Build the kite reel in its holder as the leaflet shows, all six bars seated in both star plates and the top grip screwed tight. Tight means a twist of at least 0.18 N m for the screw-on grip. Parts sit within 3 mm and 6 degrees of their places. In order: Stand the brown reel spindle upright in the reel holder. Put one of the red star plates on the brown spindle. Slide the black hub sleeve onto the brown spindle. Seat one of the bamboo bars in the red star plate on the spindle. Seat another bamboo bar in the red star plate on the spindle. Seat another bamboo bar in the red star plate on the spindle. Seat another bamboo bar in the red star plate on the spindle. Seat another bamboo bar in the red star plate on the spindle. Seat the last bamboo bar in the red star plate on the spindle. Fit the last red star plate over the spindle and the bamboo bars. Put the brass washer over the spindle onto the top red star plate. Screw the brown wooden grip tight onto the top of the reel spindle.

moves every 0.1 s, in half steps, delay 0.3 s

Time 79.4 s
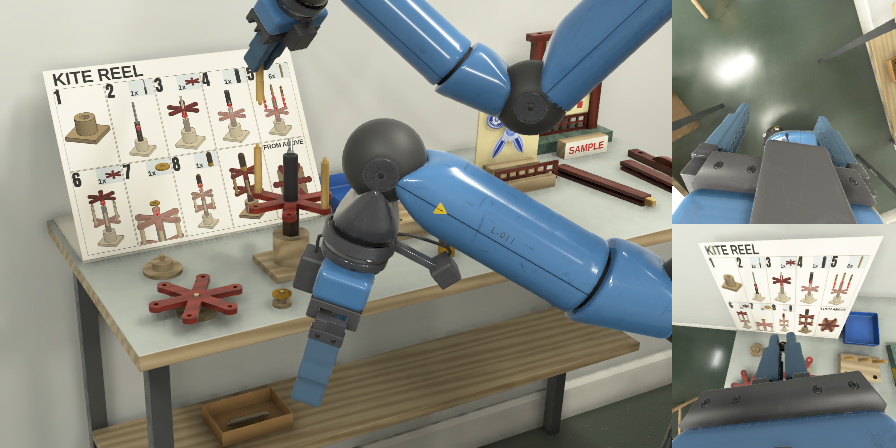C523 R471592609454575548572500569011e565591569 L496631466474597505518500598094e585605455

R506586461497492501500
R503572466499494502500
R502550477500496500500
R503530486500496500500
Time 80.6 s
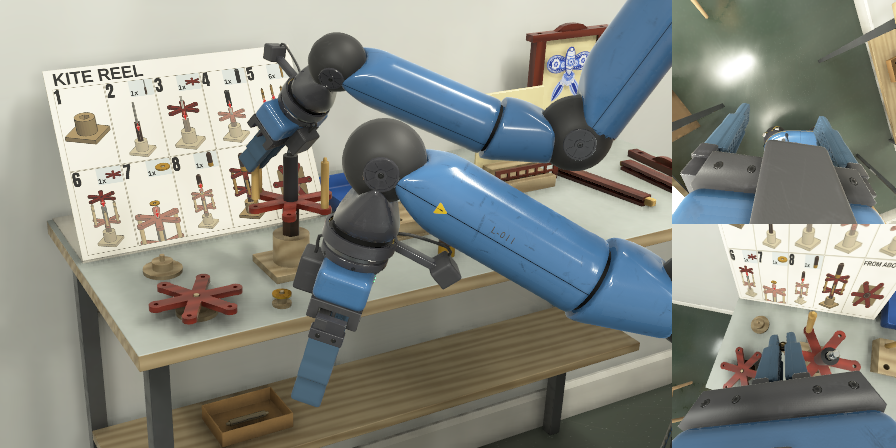C523 R471623594448574543564500577011e579600562 L496631466474597505518500598094e585605455

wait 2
R500500500
R499502502
R499504502501500498500
hold
R501502498500500500500
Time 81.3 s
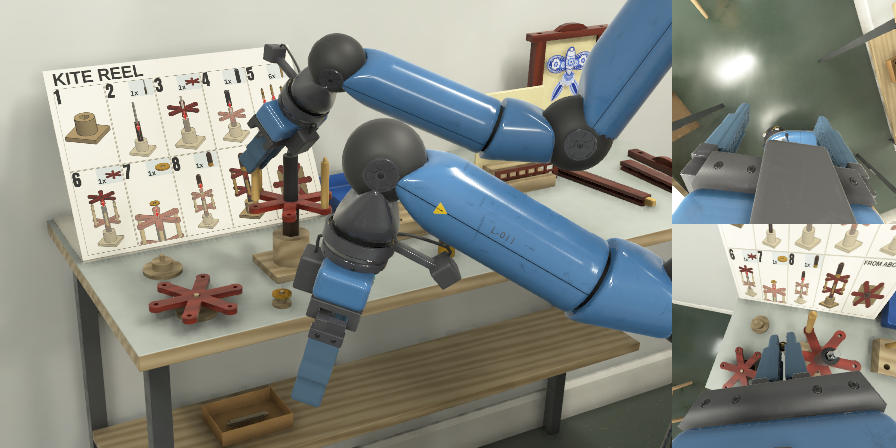C523 R471623594448574543564500577011e579600562 L496631466474597505518500598094e585605455

R501504498
R500506500
R500506500
R500504500
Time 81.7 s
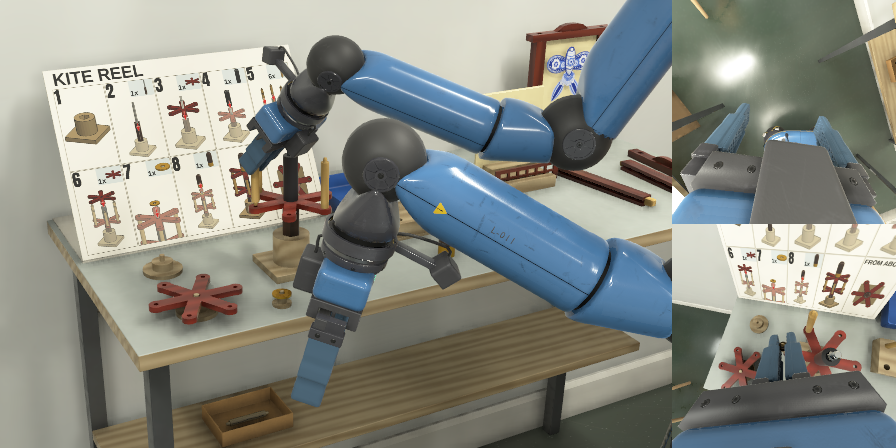C523 R471624594449574543564500577011e578600562 L496631467474597505518500598094e585605455

R500504500
hold
hold
hold
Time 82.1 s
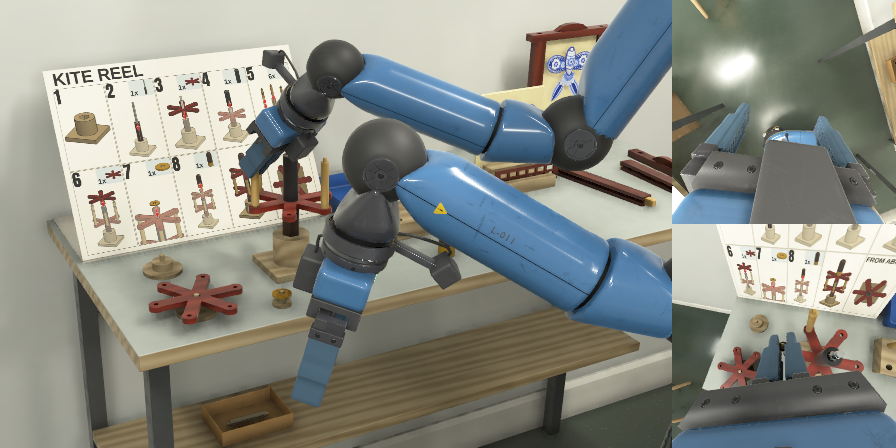C523 R471625594449574543564500577011e579600562 L496631467474597505518500598094e585605455

R502500501500500500518
hold
hold
hold
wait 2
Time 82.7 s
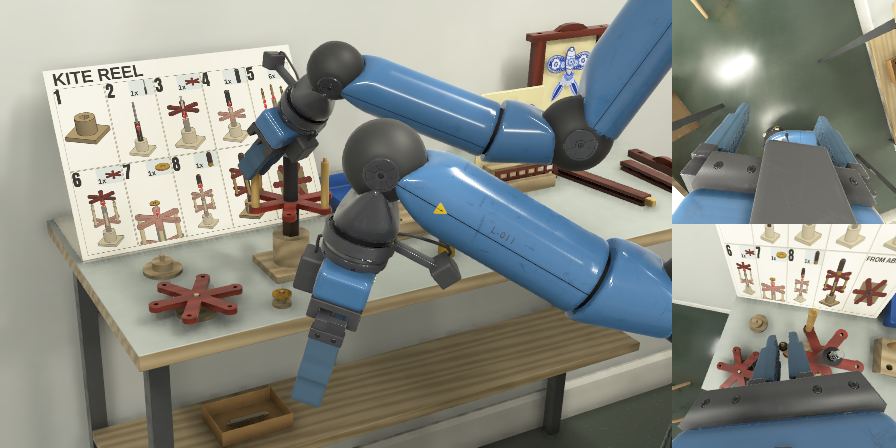C523 R471626594449574543564500577024e579600562 L496631466474597505518500598094e585605455

R504494497
R509486491
R519472485
R526454479
R527432482
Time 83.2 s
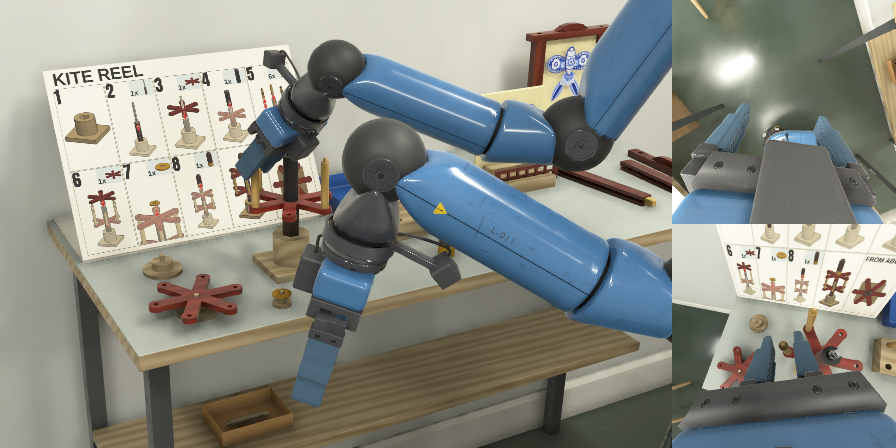C523 R472625593449574543564500577029e579600562 L496631467474597505518500598094e585605455

R520414492500502500500
R515408505500504500500
R514410513500504500500
R522430524500506500500
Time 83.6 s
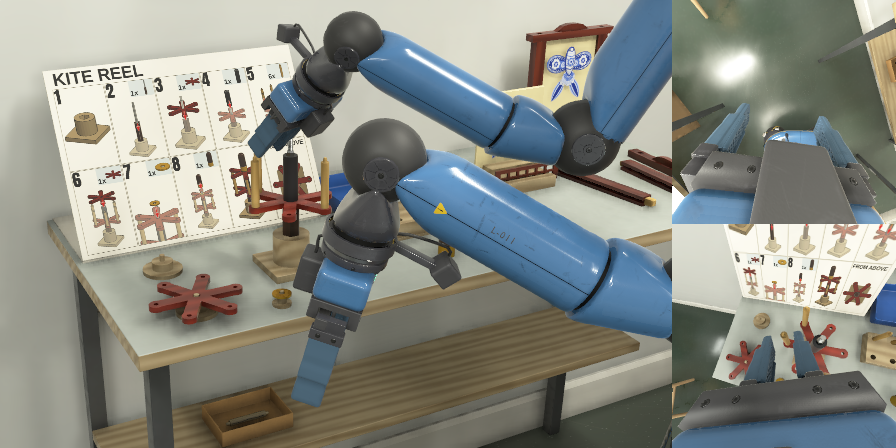C523 R477613590449574543564500577029e581601561 L497631466474597505518500598094e585605455

R535462537500510500500
R549496550501514498500
R560526560501518498500
R566544566500520500500
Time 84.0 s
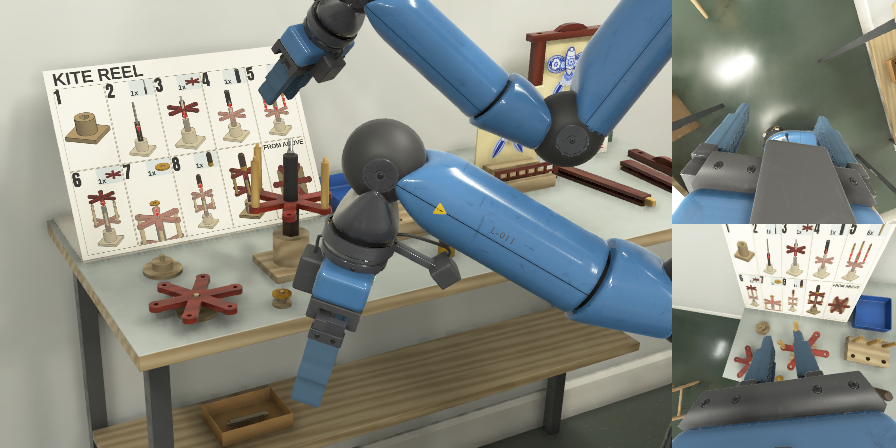C523 R481596593450574545567500574029e576599562 L496632466474597505518500598094e585605455

R570550567500520500500
R571548568500520500500
R571548568500520500500
R569548569500520500500
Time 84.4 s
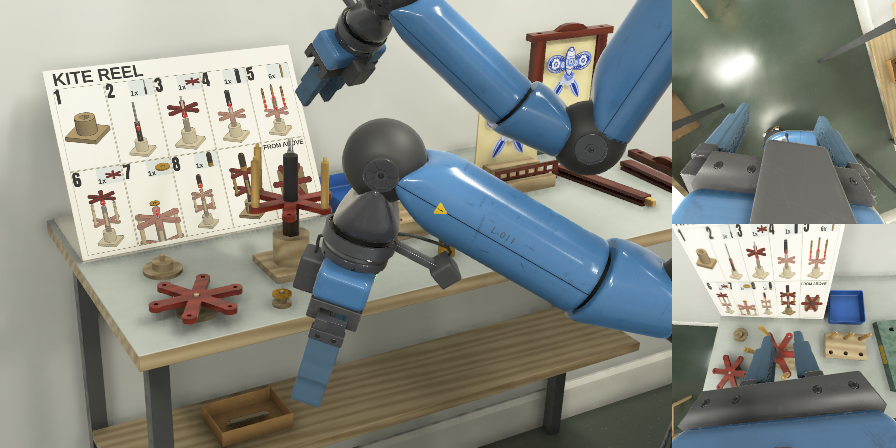C523 R495603607457574551577500564029e584602565 L497631467474597505518500598094e585605455

R570548567500520500500
R571548568500520500500
R571550568503520499500
R569552565503520499500
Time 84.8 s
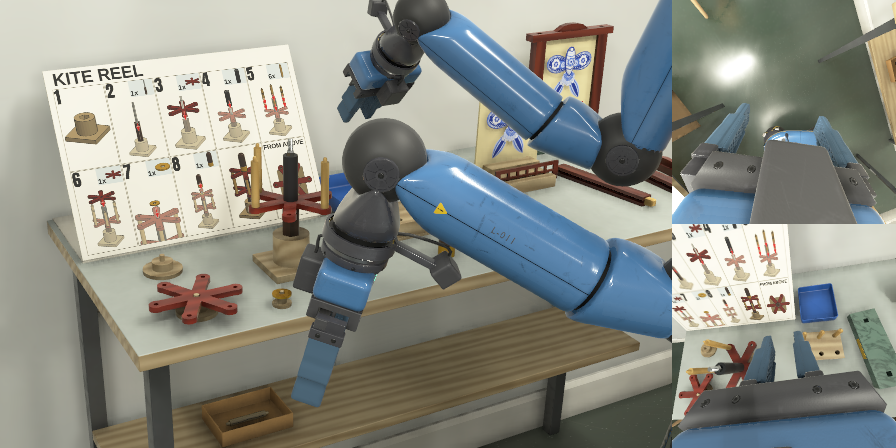C523 R510614622465575557585500552029e596607566 L497631466474597505518500598094e585605455

R566556561500520500500
R553558550500516500500
R535560533500510500500
R516546517
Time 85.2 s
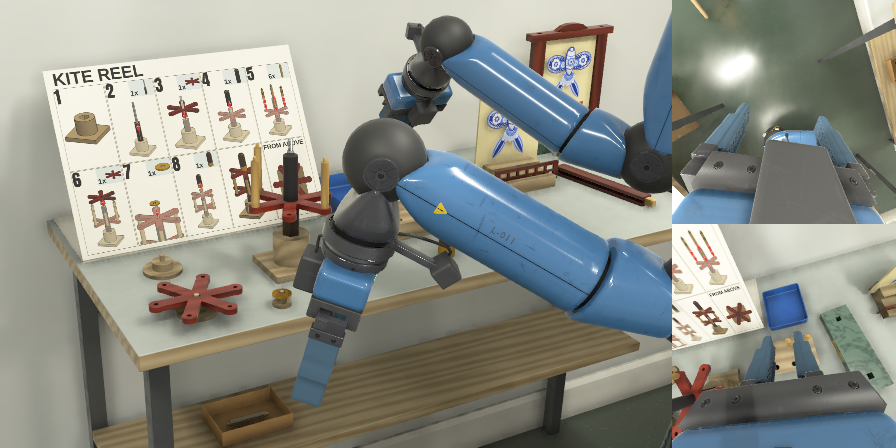C523 R526625637474574562592500539029e606609566 L497631467474597505518500598094e585605455

R505526507
R501510503
hold
hold
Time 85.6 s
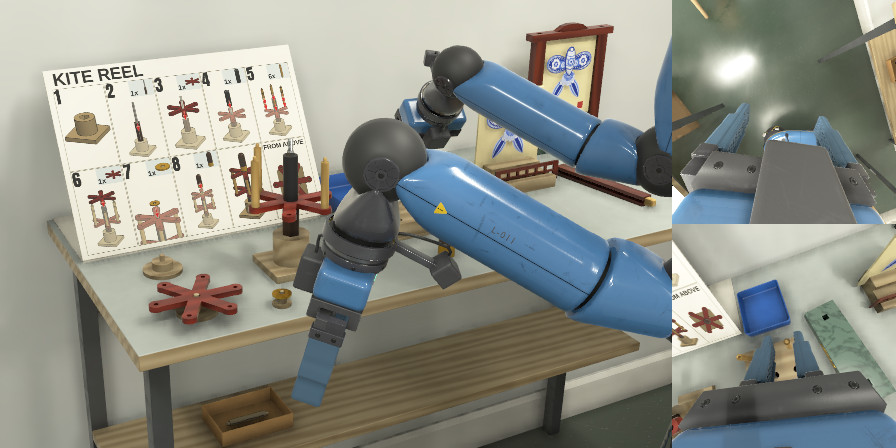C523 R532636643478575563595500533029e611610565 L497631467474597505518500598094e585605455

R500500500
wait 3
R498514504
R498532508
R497544512500502500500
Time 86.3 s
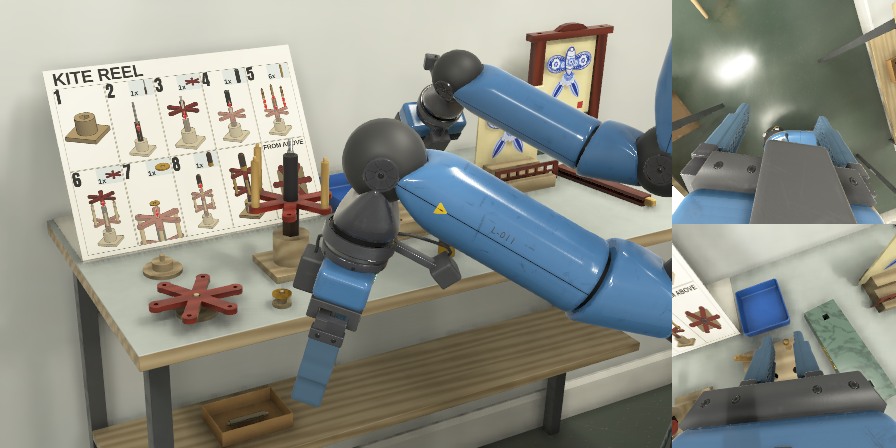C523 R532637644478574563594500533029e611610565 L496631467474597505518500598094e585605455

R496550513
R496544513
R498530508
R500514504
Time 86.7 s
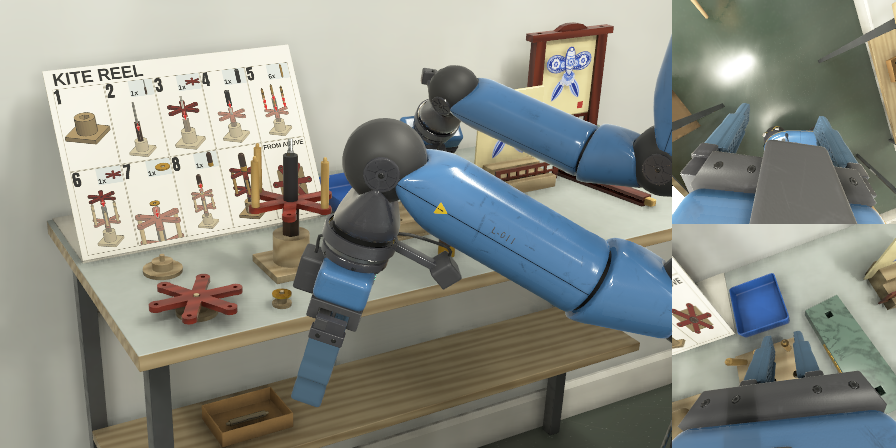C523 R532645646479575563595500532029e611610565 L497631466474597505518500598094e585605455

hold
hold
R501500498500500500472
hold
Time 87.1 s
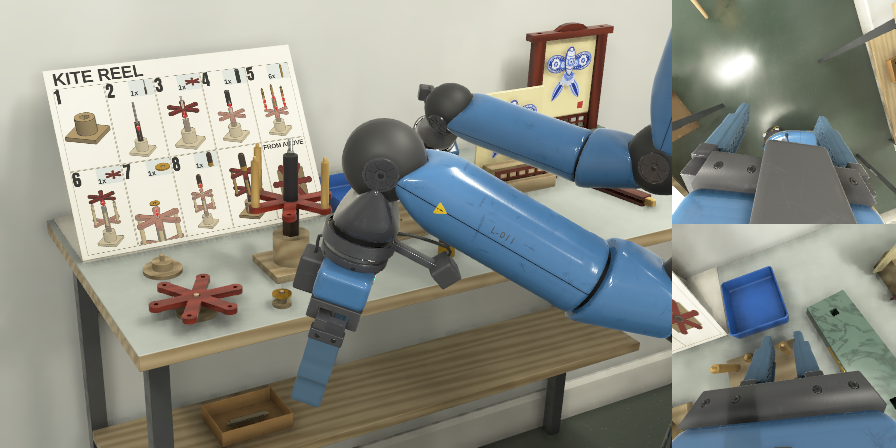C523 R531651647479574563595500532029e610610566 L496631467474597505518500598094e585605455

hold
hold
hold
hold
R500498500
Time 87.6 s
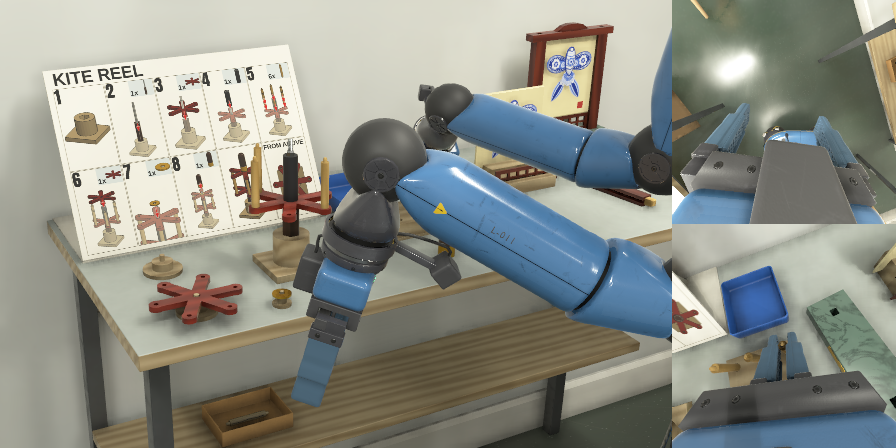C523 R531651647479574563595500532011e610610566 L496631467474597505518500598094e585605455

R500490500
R500478500
R500460500
R499444497
R496440476501494498500
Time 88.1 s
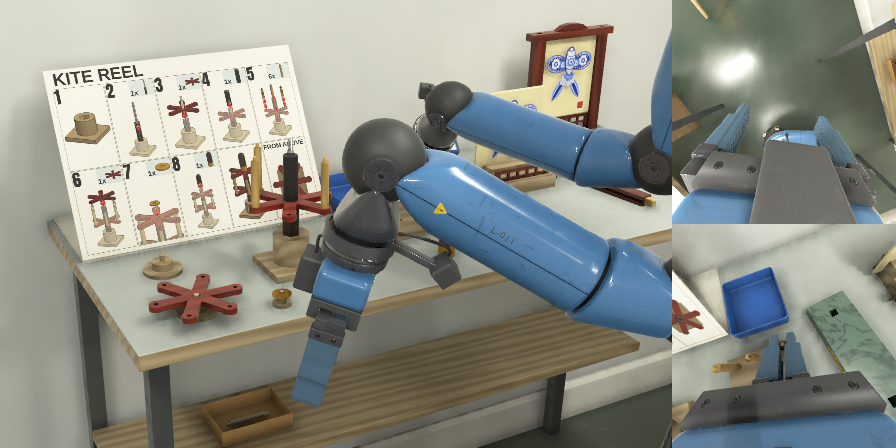C523 R531649647479575563595500532010e610610566 L496631467474597505518500598094e585605455

R491444451503490499500
R481450429502486501500
R471450417500482500500
R458446417498480499500
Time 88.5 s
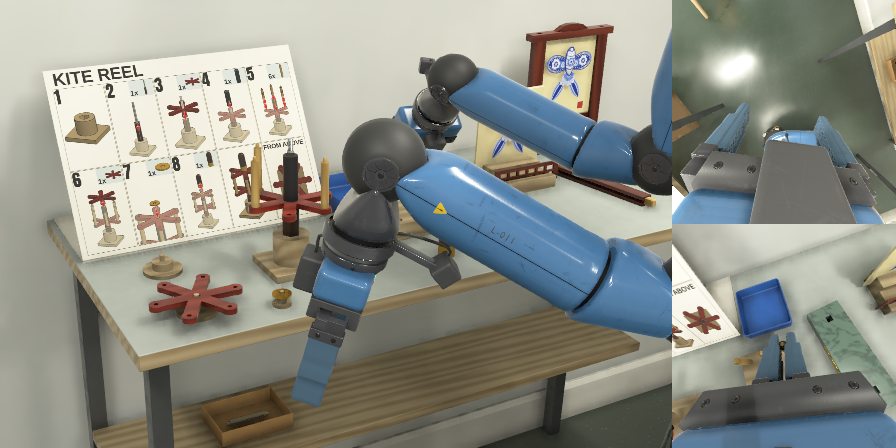C523 R531638643477574563594499535010e610610566 L496631467474597505518500598094e585605455

R446444425498480499500
R431452431500480500500
R421466435500478500500
R413486442498478499500
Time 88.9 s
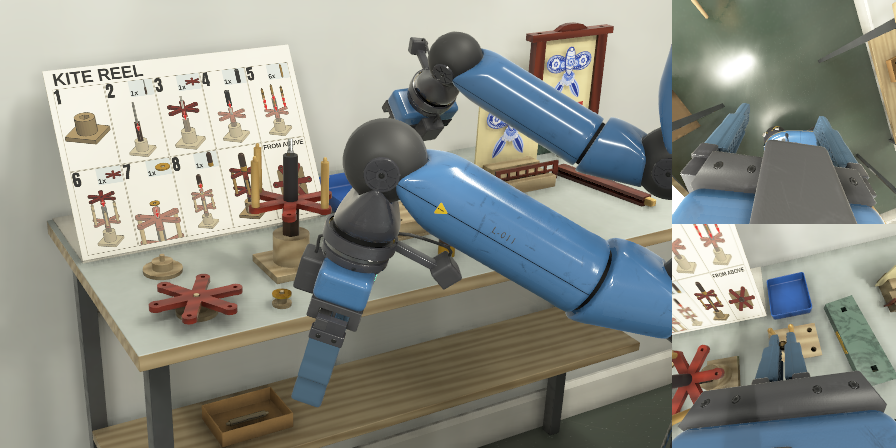C523 R523626626469574560588499547010e612610563 L497631466474597505518500598094e585605455

R411502450497482501500
R428506465499486502500
R454506480499490502500
R478506491
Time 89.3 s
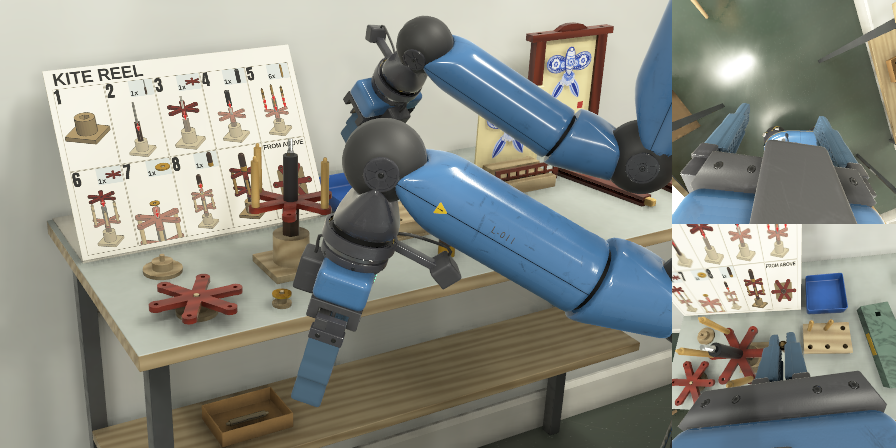C523 R505620612461574554580499560010e602608564 L496631467474597505518500598094e585605455

R495508497
hold
R502504501
hold
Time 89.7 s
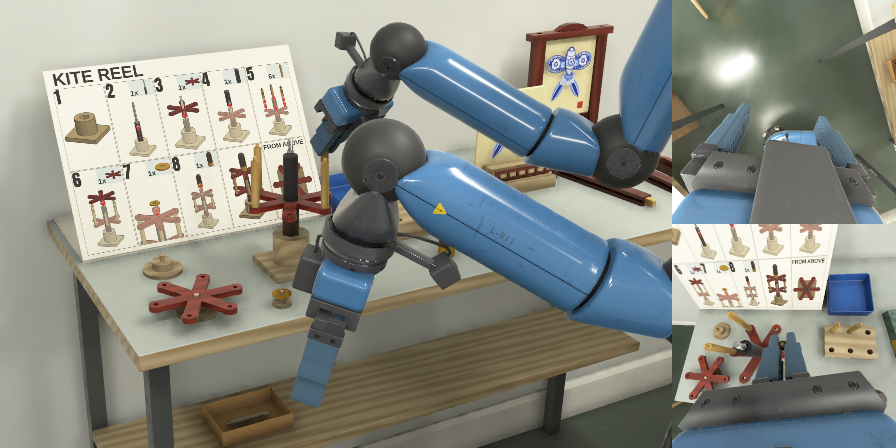C523 R496622608457574551576500564010e595607564 L496631467474597505518500598094e585605455

R500502500
hold
hold
hold
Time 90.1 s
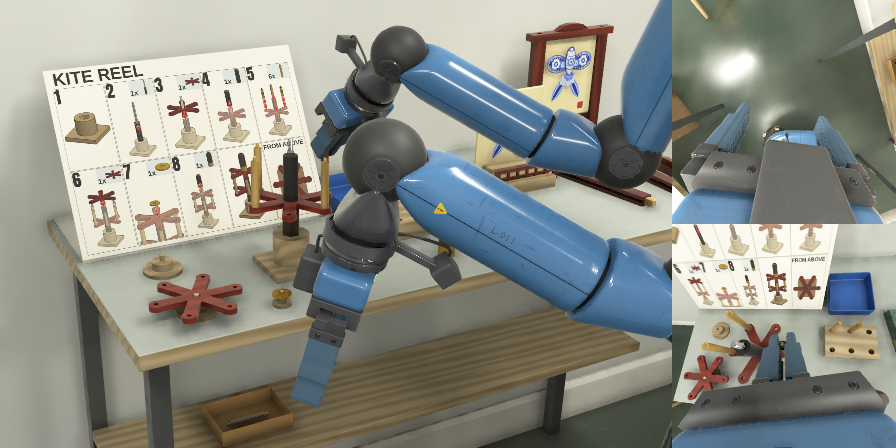C523 R496623608457574551576500564010e595607564 L496631466474597505518500598094e585605455

R503502499
R504502497
R503502499502500501500
R502504501
R500504500
R500504500
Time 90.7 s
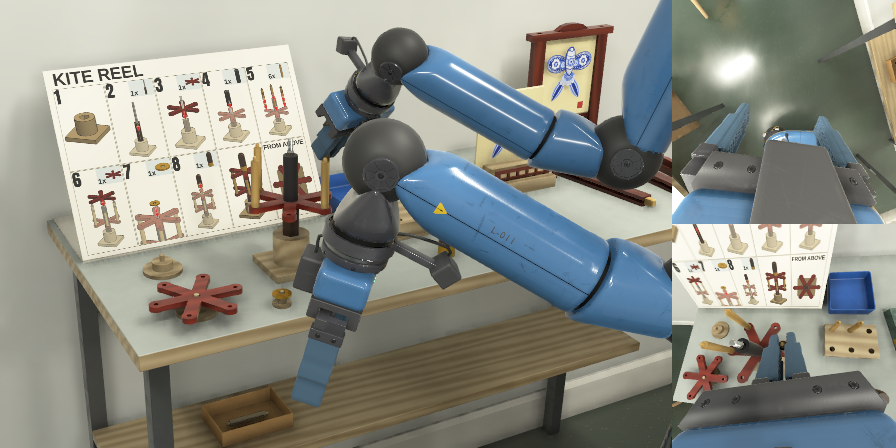C523 R497623608457574551576500564010e596607564 L496631466474597505518500598094e585605455

R500504500
R500504500
R500506500
R500506500
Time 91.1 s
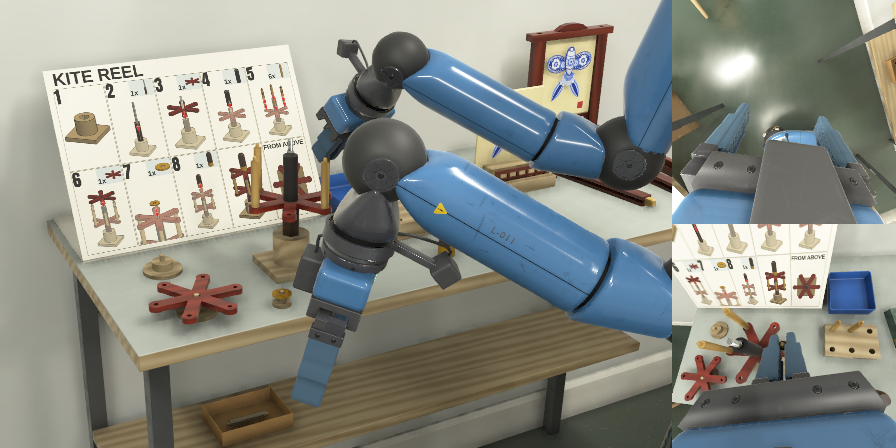C523 R497625608457574552576500564010e597607564 L496631466474597505518500598094e585605455

hold
hold
hold
R501500498500500500518
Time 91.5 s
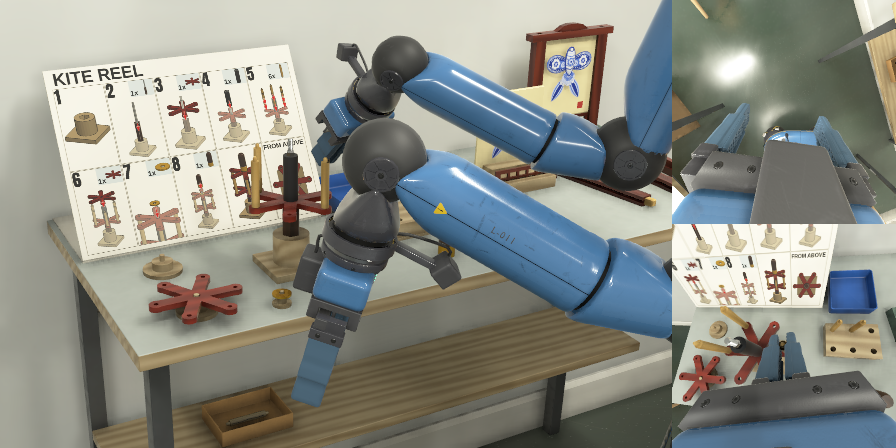C523 R497626608457574552576500564010e597607563 L496631466474597505518500598094e585605455

hold
hold
hold
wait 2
R503494499
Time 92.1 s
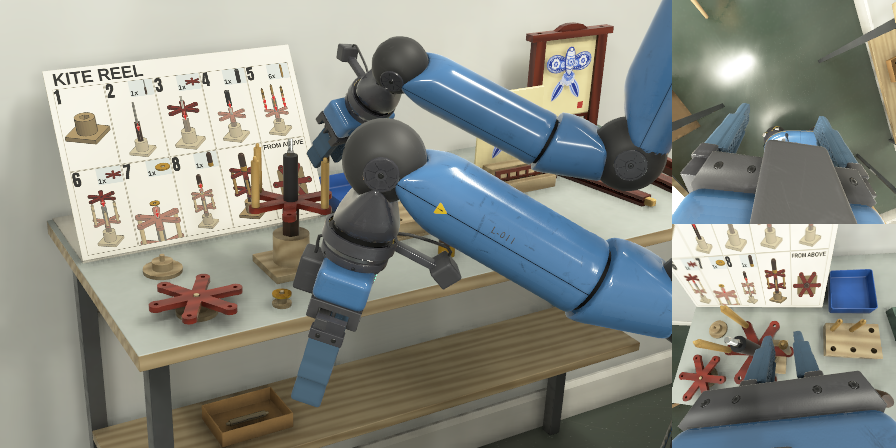C523 R497626608457574552576500564028e597607563 L496631466474597505518500598094e585605455

R508488493
R514476485
R522464477
R534464494500504500500
R543476530500508500500
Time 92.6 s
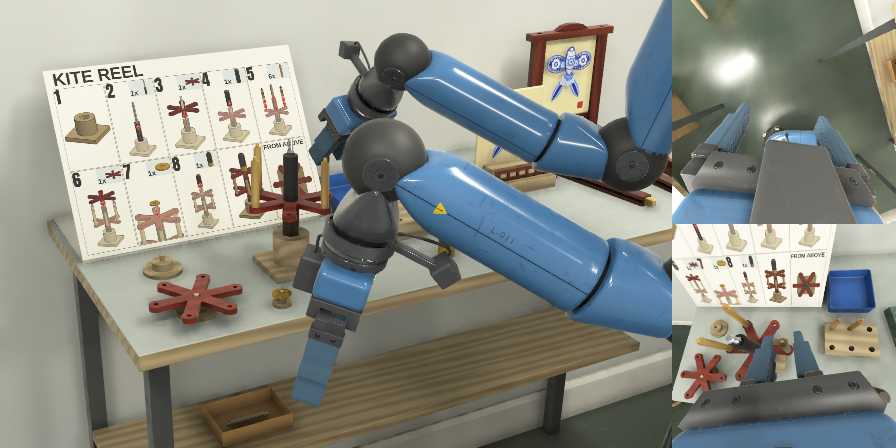C523 R498624607457574552576500564028e597607563 L496631467474597505518500598094e585605455

R546496560498510499500
R549516577498512499500
R547530581500514500500
R546540578501514498500
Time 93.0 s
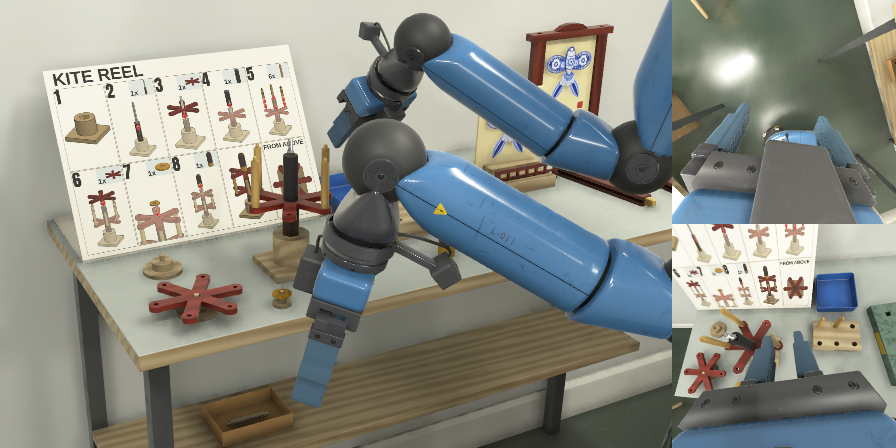C523 R506618609458574553579500562028e600608563 L497631466474597505518500598094e585605455

R545550571501512498500
R542556565502510501500
R535554555502508501500
R524540538500506500500
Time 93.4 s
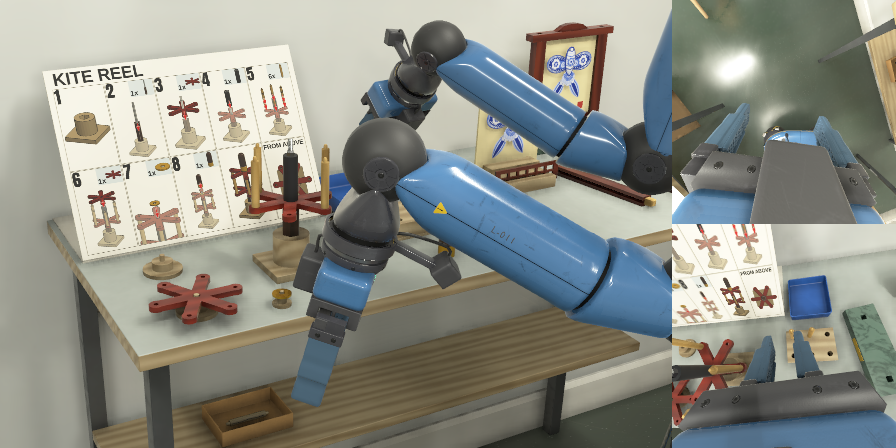C523 R516625627465575556584500554028e606609565 L496631467474597505518500598094e585605455

R512524521500504500500
R505514509
R501508503
R500504500
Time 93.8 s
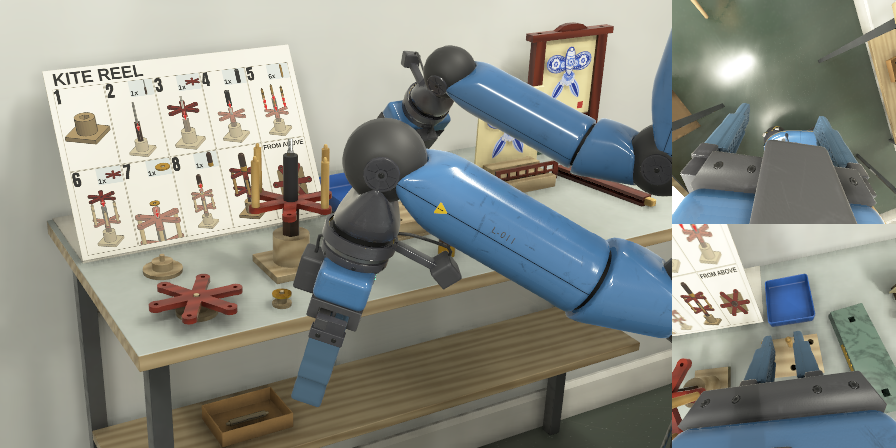C523 R523636637467574558587500549028e610610565 L497631467474597505518500598094e585605455

hold
R500500500
hold
hold
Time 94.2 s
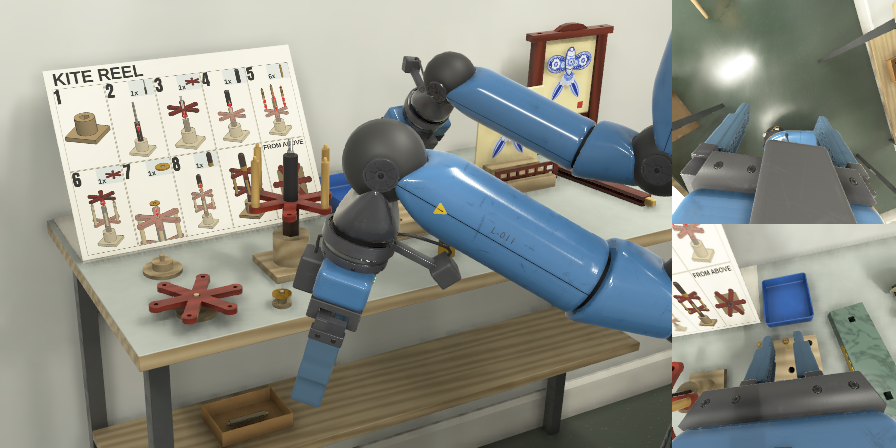C523 R523637638468574559587500548028e610610565 L496631466474597505518500598094e585605455

R498514504
R496530509
R493544514
R492552516
R494544513
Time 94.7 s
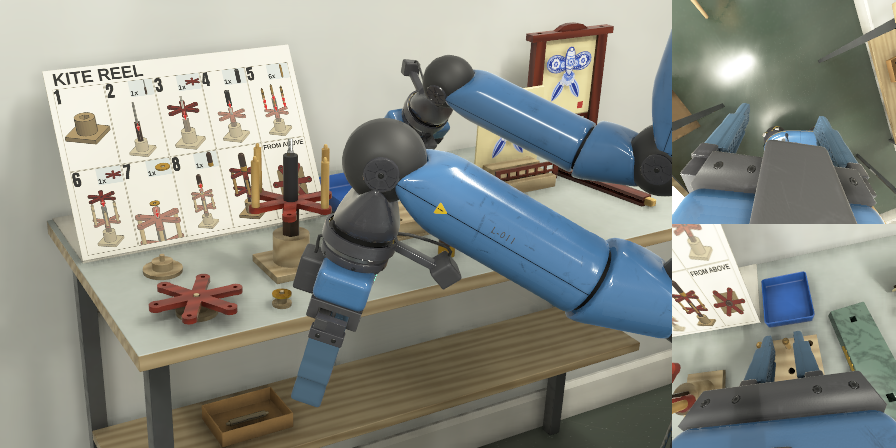C523 R523640639468574559587500548028e610610565 L497631466474597505518500598094e585605455

R496530507
R498514504
R500504500
hold
